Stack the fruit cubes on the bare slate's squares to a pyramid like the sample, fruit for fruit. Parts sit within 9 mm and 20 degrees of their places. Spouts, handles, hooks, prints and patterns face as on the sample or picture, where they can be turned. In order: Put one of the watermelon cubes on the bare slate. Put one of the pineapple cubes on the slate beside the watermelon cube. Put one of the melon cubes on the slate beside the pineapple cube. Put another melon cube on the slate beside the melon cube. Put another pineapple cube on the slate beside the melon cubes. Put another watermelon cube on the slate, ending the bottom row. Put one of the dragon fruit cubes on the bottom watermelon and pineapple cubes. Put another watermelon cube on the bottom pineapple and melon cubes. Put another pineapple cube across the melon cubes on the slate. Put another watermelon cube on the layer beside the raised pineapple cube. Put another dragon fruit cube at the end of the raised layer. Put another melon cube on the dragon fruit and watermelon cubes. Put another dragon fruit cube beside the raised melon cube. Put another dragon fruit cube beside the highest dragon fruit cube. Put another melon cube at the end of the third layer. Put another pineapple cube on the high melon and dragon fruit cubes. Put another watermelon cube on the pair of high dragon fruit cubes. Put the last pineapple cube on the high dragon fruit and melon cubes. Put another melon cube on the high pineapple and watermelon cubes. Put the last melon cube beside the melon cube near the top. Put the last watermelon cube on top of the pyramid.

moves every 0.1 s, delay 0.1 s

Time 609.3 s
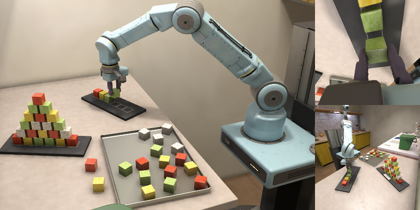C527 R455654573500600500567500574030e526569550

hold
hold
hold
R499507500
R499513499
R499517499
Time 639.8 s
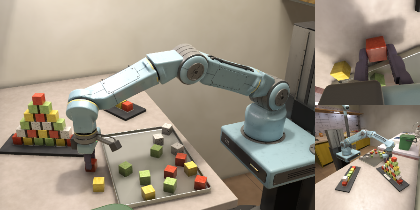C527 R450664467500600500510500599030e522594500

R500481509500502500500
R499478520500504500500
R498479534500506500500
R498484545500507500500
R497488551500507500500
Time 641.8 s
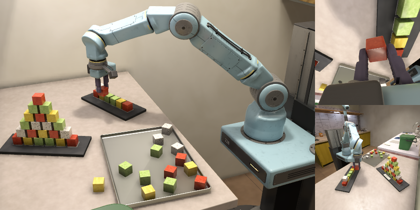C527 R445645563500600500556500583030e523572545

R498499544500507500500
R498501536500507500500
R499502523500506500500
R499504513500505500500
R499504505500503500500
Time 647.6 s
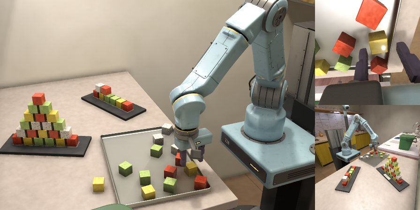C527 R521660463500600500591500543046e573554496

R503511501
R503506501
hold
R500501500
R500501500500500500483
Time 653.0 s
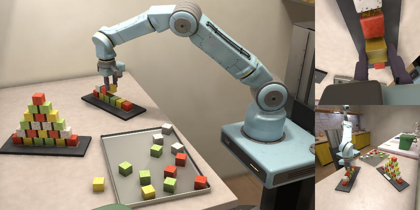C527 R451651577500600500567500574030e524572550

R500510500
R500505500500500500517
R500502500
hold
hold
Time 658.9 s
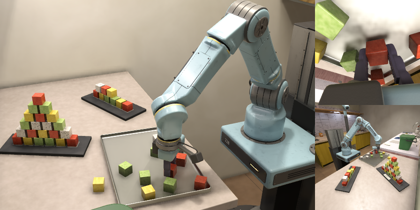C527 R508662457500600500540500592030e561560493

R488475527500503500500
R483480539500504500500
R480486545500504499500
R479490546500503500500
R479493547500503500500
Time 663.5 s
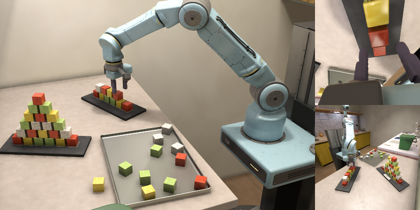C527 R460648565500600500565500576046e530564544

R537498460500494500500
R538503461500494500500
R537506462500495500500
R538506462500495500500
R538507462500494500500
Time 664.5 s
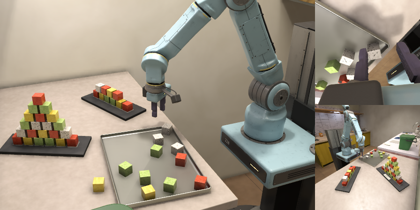C527 R501653524499600500548500588046e560546529

R516509483500495499500
R508508491500496500500
hold
R501501500
hold
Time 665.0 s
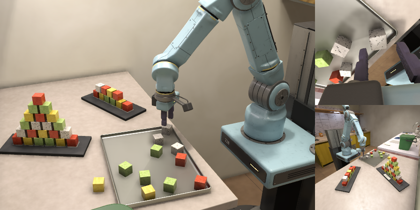C527 R507656518500600500542500591046e563545526

hold
R500506500
R499512500
R499516501
R501515502
R502511503
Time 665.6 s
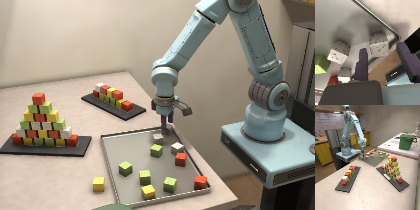C527 R507661518500600500542500591046e560547525

R501507502
hold
hold
R500500500500500500483
hold
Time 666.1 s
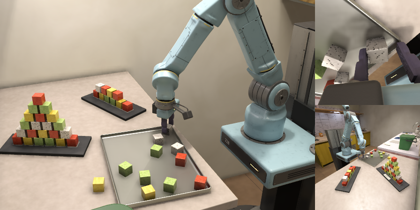C527 R507664519500600500543500591046e557548524

hold
hold
hold
hold
R500495500
R499488501
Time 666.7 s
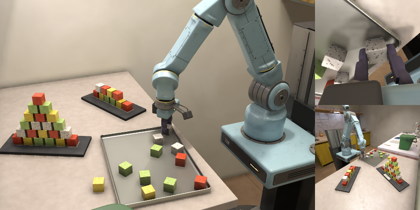C527 R507664519500600500543500591030e557548524

R494479506500502500500
R488474513500504500500
R478476525500505500500
R468480534500506500500
R462485539500506500500e482507508
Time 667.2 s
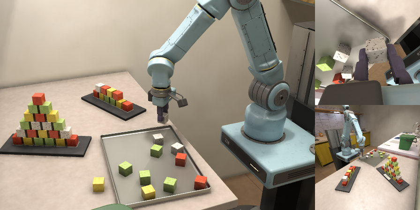C527 R502653525500600500547500588030e561546528

R462488540500506500500
R463490540500506500500
R462491541500507500500
R462493541500507500500
R463494540500506501500
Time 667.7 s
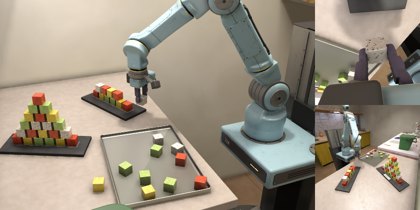C527 R481647546500600500557500582030e549551534

R467496535500506501500
R473498528500506500500
R483502518500506500500
R491505510500504501500
R496503503500502501500
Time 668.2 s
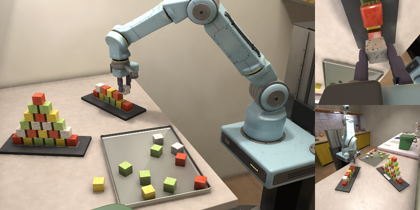C527 R466646563501600500566500575030e536559541

hold
hold
R501500500
hold
R500504500
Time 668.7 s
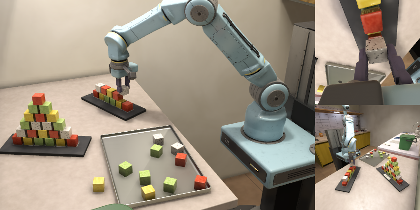C527 R465646564500600500568500574030e535560541

R500510500
R500515501
R500517501
R501515500
R500510500
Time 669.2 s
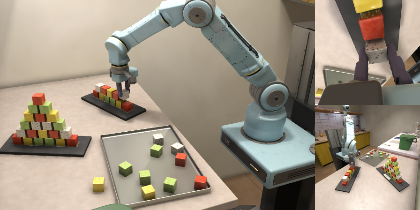C527 R465652564500600500568500574030e533562541

R500505500500500500517
hold
hold
hold
hold
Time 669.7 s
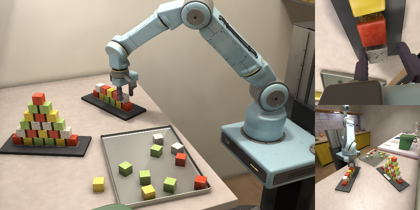C527 R465655564500600500568500574047e532563541

hold
R499495499
R499489497
R501481490500499500500
R504478479500498500500
R511483465500496500500
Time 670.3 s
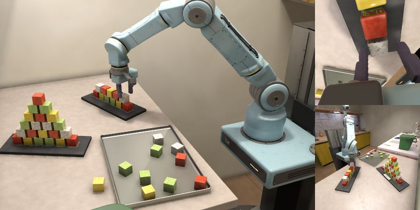C527 R465650562500600500567500574047e534561540

R517492454500495500500
R521498449500495500500
R522502448500495500500
R522504449500495499500
R522506449500495499500
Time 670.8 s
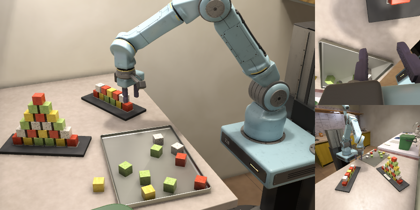C527 R474646538499600500561500579047e545554530

R522507449500495500500
R522507449500495500500
R522507451500495500500
R522508450500495500500
R523508449500495500500
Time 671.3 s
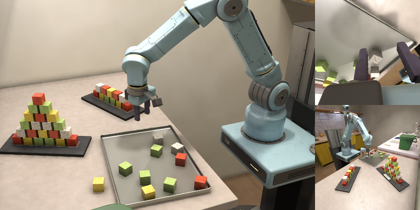C527 R486650511500600500553500585047e553552520

R521509451500495500500
R519509457500495500500
R516509465499495500500
R510509478499496500500
R505508489500497499500
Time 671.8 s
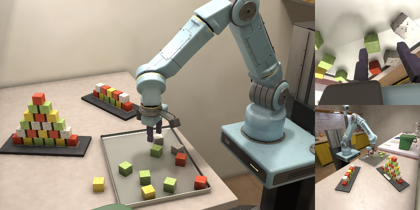C527 R496654487499600500545500589047e558553509

R501505496
R500501499
hold
hold
R500507500
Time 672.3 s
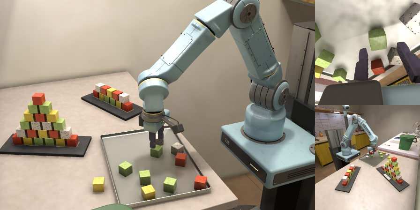C527 R498657484500600500542500591047e557554508

R500514500
R500517501
R500516502
R501513502
R501508502
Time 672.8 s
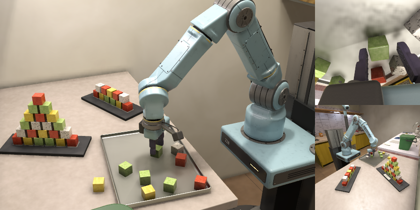C527 R498664484500600500542500591047e554557506

R501503502
R500501501500501500500
hold
R500500500500500500483
hold
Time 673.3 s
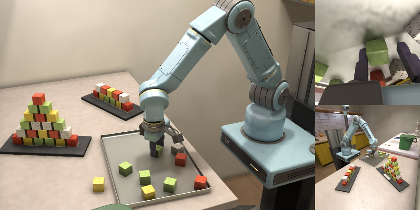C527 R498665485500600500543500590047e553557506

hold
hold
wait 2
R500495500
R500489501
R497479505500501500500
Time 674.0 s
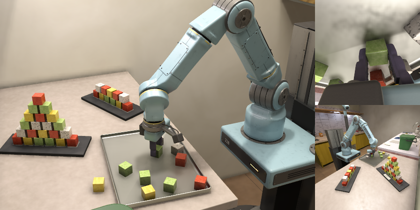C527 R498665485500600500543500590030e554557506

R493473512500502500500
R486473525500503500500
R479477537500503500500
R475482544500503500500
R474486546500503500500
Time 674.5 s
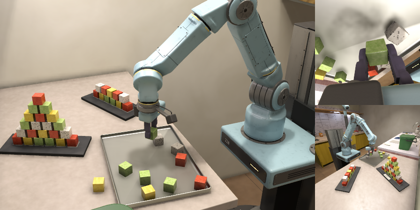C527 R492652495500600500546500589030e556552513

R475490545500504500500
R474491546500504500500
R474492546500504500500
R474492546500503500500
R474493547500503501500
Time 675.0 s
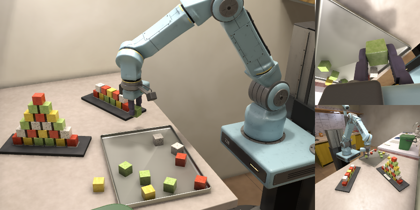C527 R478646520500600500552500585030e549553524

R474493546500504501500
R474493546500504500500
R474494546501503500500
R474494546501503500500
R474495547500504500500
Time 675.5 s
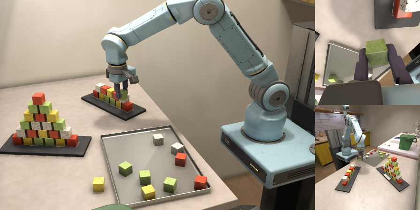C527 R464642545500600500558500582030e538558534

R473495547500504500500
R474495546500503500500
R474495546500503501500
R474496545500504501500
R477498540500504500500
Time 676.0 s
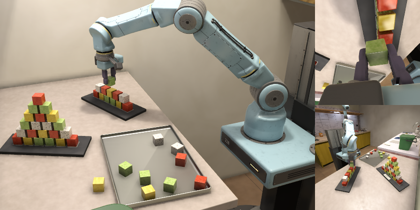C527 R450639571500600500563500578030e526569547

R481500532500503500500
R488502521500503501500
R494504511
R497503504500501500500
R499501501
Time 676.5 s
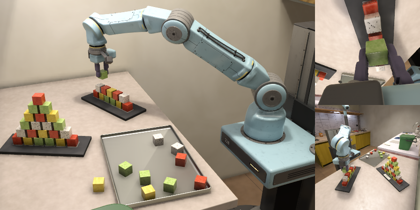C527 R441640586500600500567500574030e518580557

hold
hold
R500500500
hold
R500504500
R500510501
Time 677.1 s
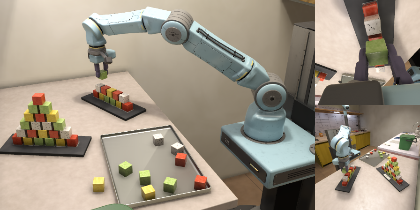C527 R441640586500600500567500574030e517581558

R500515501
R500517501
R500515500
R499510499
R500505500500500500516
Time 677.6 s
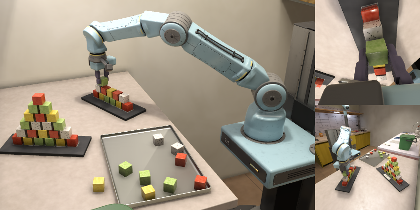C527 R441648586500600500567500574030e516582558

R500503500
hold
R500500500
hold
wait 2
R499495499
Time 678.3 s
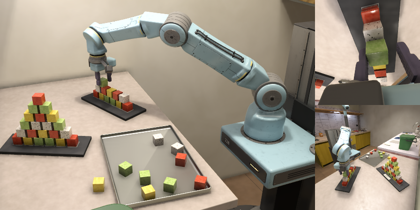C527 R441649586500600500567500574046e516583558

R500489497
R503482489500502500500
R508479479500504500500
R518485466500506500500
R526494458500507500500e524468464
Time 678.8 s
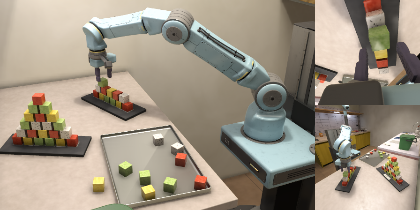C527 R442642581500600500570500572046e519579554

R531500454500507500500
R531505454500507500500
R532507455500508500500
R532508454500508500500
R532508455500507499500
